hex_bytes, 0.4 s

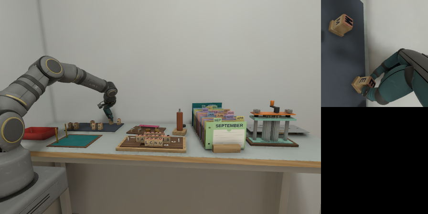R -302 254 1004, 21 96 17, -64 0 77, 6, tips 13 25 104, 13 52 105, 6 37 59. Base. Camera 292, 0 18 98, 100 2 0

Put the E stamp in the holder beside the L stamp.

7F77FA7B9800800800FFF8008008008008008008008007F1800800800
